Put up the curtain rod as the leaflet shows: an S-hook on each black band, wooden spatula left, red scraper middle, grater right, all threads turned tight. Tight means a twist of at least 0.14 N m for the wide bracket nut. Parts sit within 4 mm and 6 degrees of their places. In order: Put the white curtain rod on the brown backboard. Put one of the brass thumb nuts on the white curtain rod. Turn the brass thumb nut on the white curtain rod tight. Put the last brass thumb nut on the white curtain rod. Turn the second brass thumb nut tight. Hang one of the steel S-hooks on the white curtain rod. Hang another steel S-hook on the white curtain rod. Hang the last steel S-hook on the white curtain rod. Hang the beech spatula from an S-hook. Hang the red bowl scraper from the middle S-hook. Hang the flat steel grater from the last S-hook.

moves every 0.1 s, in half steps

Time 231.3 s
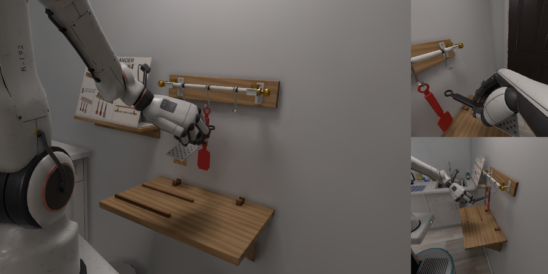C512 R496543454533571563592492461012t522549676i534580677m509585678r486561580l469559572e432454333

R581440469515504488500t498510497
R566454487510504491500t498509497i499500500m500491496
R544470502506502496500t498508497i500501500
R523484508503502497500t498508498
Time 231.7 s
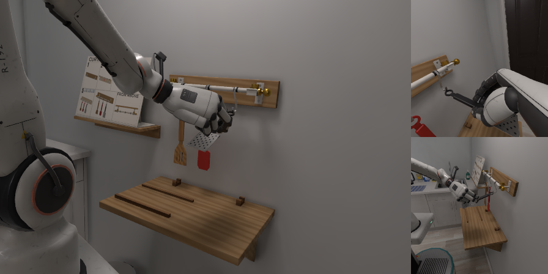C512 R510533451536564568591491460013t522549676i533581677m509585678r486561580l469559572e429455328

R509492503m499490495
Rt498512497i500499500m499489495
hold
hold
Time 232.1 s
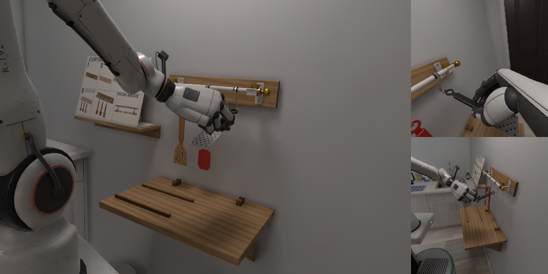C512 R511532452537563568591490459013t522548677i534581677m508585677r486561580l469559572e429455329

Rt498511497m500490496
R500500500t498510497
Rt498509497m500491496
Rt498508497i500501500
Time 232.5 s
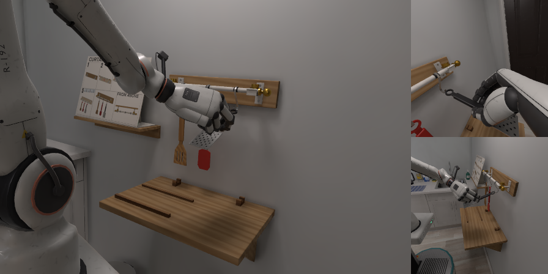C512 R511532452538563568591490459013t522548676i534581677m509585678r486561580l469559572e429455329

Rm500492497
Rt498509497m499491496
Rt498513497i500498500m499489496
R499500496t498516495i499497499m499488494
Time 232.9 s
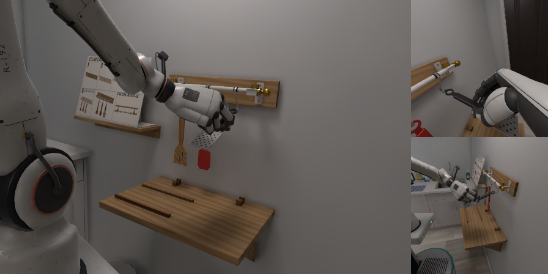C512 R511532452538563568591490459013t522548676i534581678m508584678r486561580l469559572e429455329

R497500490m500487494
R494498487t498514496m500489495
R492498487t498512497i500499500
R492498487
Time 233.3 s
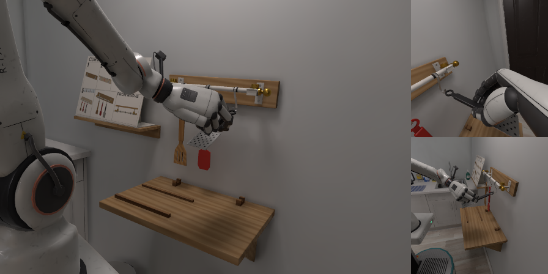C512 R510532450538563568591490459013t522548677i533580677m509584678r486561580l469559572e429455327

R494498487501502498500t498512496
R494500494502504494500t498510497i500501500m499491496
R494502504505506485500t497508498m500492497r500501499
R494502511508510477500t497507498
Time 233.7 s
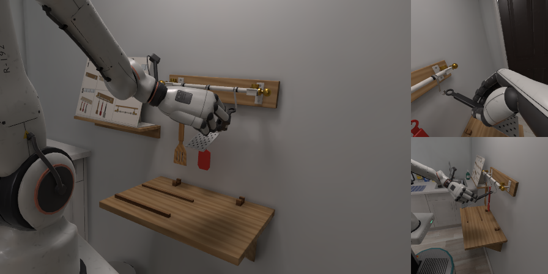C512 R509532449543560568589485456013t522548677i533581677m509584678r486561580l469559572e430455327

R494502517509514474500
R495502515510510478500m499493497
R499500510506504487500
hold
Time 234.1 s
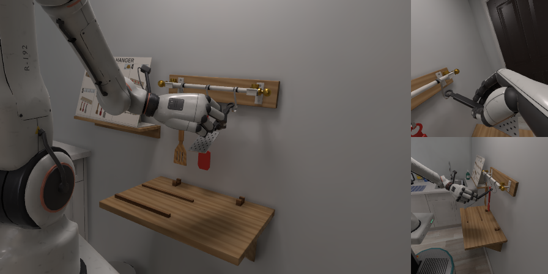C512 R509531452556548567582475449014t521547677i533581677m508585678r486561579l469559572e433454339

Rt499508498m500492497
Ri500497500
hold
hold
R508502503504498501500t499507498i500501499m500494497
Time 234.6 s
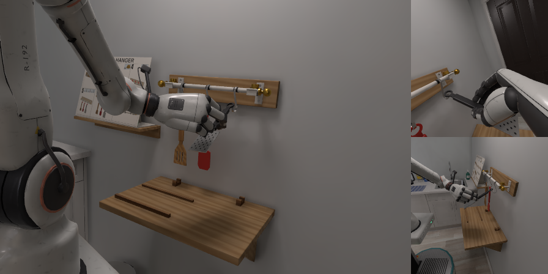C512 R509531452556548568582475449013t521547677i533579677m509584678r486561579l469559572e433454339

R514506509508496503500t500505499i500502500m500495498r499499501l500500501
R518510510508494503500t500504499m500496499r500499503l501499502
R514510509508494501500t500506498i500500501m500495498r500499503l501499503
R509512505508496501500t499507498i500499500r500500501l501499501
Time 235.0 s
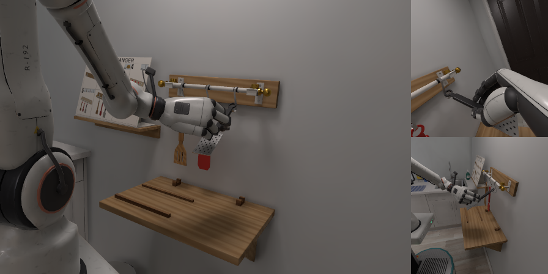C512 R512533455553545572585479451014t522547677i533581678m509585678r486560582l469558574e433453341

R505516504507500498500t499506499
R505518504508500496500t499505499
R506522506511500493500
R509532510519500488500t499505498i500501500m499496498r500499501l501500501
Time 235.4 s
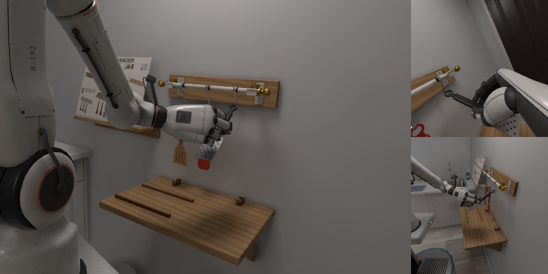C512 R513537456554538575584480450014t522547677i533580677m509584678r486560582l469558574e434453348

R512542515529500483500t500504499i500502500m499496499r500499502l501500502
R512546519532500481500i500501500m500497499r500499503l501499503
R514546522532500481500t500507498i500499500m500495498
R516542522534500482500t500510497i499497499m500493497r500500499l500500499
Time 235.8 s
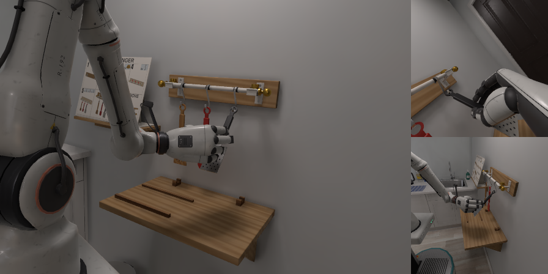C512 R516545461557514581582480446014t522547677i534581677m509585678r486559585l470557577e441459374

R519536525534500480500r500501497l500501497
R520532528534502480500t499508498r500501496
R519532530534500480500t499509498r499501497l500501498
R521530532534500480500m500492497r499501497l500501498
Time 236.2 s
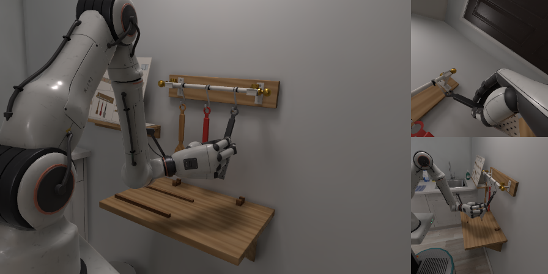C512 R519551467556485581579482442013t522548677i533580677m509584678r486560581l469558574e449474400

R523528531534500482500
R520524528529500484500
R516520520521500488500t499508498i501500500m499493497r500501499
R509514511513500494500t499507498m499494497l501501500
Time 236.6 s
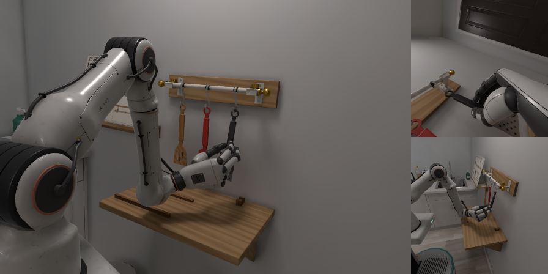C512 R523556474553462576577485438013t522548677i533580677m509584678r485561580l469559573e455492414

R505508504t499506498r500501500l501500500
R503502499t498505499i500501501m500494498r500500501l501500501
R501502496r500499502
Rt499506498i499499500m500494497r500499501
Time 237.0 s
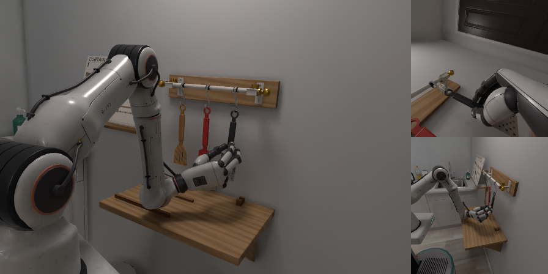C512 R524557475553460575577486438014t522547677i534581678m509585679r486561581l469559573e456494416

Rt499505498m500494497
Rt498503499i500501500m500496498r500500501l501499502
R500500500t498504499i500501500m499495498r500499503l501499503
R501500503t498507499i500499500m499494498
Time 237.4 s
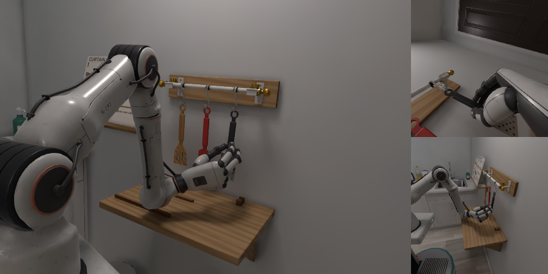C512 R524557475553460575577486438014t522547677i533581677m509585678r486560583l469558575e456494416

R502500505t498508498r500500499l500500499
R502500507m500493497r500501497l500501498
Rt498505498i500500499m500494497
Rt498503499m500495498r499500500l501500500
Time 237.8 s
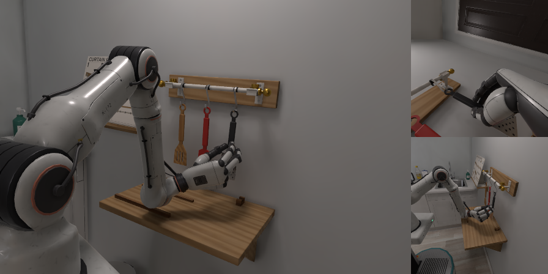C512 R525557477553460575577486438014t522548677i533581678m509585679r486560581l469559574e456495416

Ri500501500m500496498r500499502l501499502
Rt499505499i500500501m499494498r500499503l501499503
Rt499506498i500499500r500500501l500500501
Rt500502499m500498499r500500499l500500499
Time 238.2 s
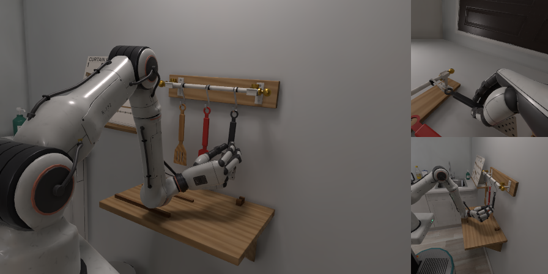C512 R524557477553460575577486438014t522547677i533581678m509585679r486559584l469558576e456495416

Rt500499500i500501499m501500500l500501498
Rt500498500i500502500m501502500
Rt499498500i500503500m500502500
Rt500497500i500503500m500502499
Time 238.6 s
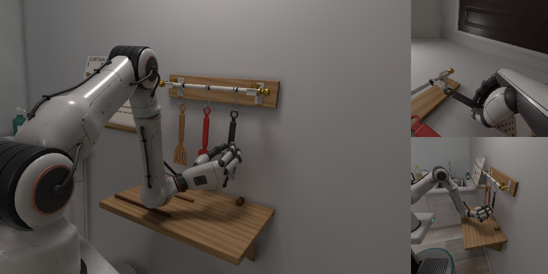C512 R525557477553460575577486438018t522545677i533582677m510587679r486559583l469559575e456495416

Rt500495500i500506500m500505499r500500501l501499501
Rt500491500i500512501m500510500r500498504l501498505
Rt499487500i500516501m500514500r500496505l500499505
Rt499485500i500518501m499516500r500497505l500500504
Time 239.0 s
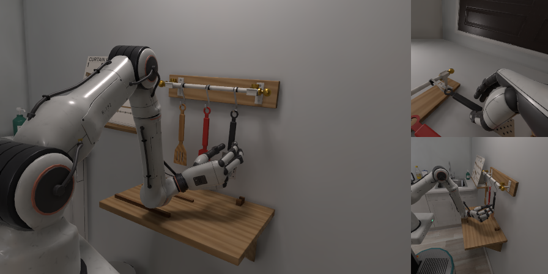C512 R524557477553460575577486438040t522535677i533595678m509598678r486557587l469557579e456495416

Rt500485500i500516500m499515500r500500503l500500502
Rr500500503l500500502
Rt500495500i500505500r500500503l500500502
Rr500500503l501500502
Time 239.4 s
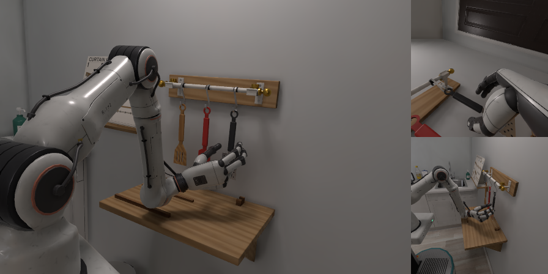C512 R524557477553460575577486438070t521521677i533612678m509612678r486556591l469557582e456495416

Rr500501502
Rr500501502l501499501
Rl500499501
Rl500499501
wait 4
R499498496
R492498487
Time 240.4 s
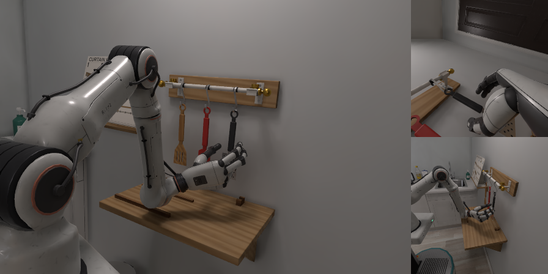C512 R524557476553460575577486438070t521520677i533612678m509612678r486557594l469556584e456495416

R486498474
R478496461497500501500
R471496448495500502500
R466496440495500502500
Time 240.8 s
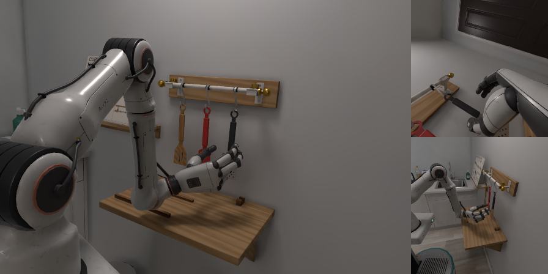C512 R519557468553464576578485439070t521520677i533612678m509612678r486557594l469556584e454491414

R463496434494500504500
R461494434494500504500
R460494431492500504500
R460496433492500504500
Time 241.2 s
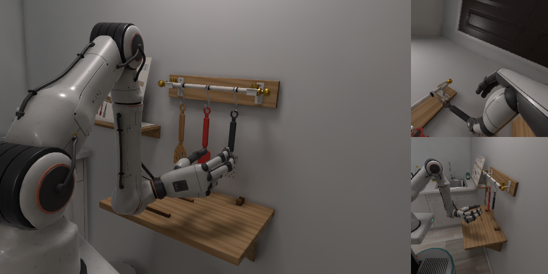C512 R511557453554471579578484440070t521520677i533612678m509612678r486557594l469556584e449484410

R463496436495502502500
R476496458497502501500
R493496483500500500500
hold
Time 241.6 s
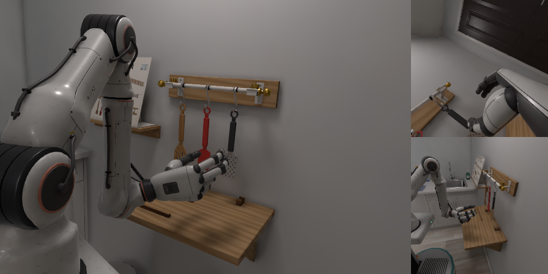C512 R506556446555474579578484440070t521520677i533612678m509612678r486557594l469556584e445480407

hold
hold
hold
hold
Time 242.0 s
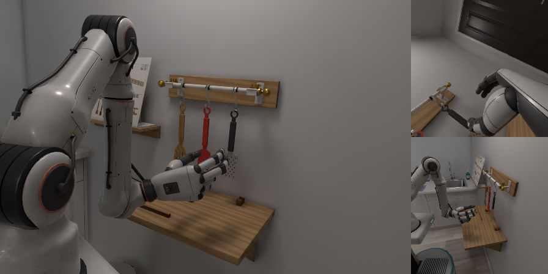C512 R507556447555473579578484440070t521520677i533612678m509612678r486557594l469556584e445481407

hold
hold
hold
hold
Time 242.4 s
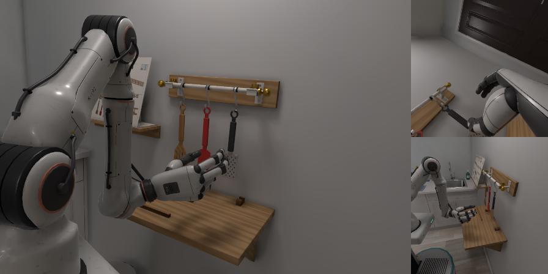C512 R507556447555473579578484440070t521520677i533612678m509612678r486557594l469556584e445481407

done
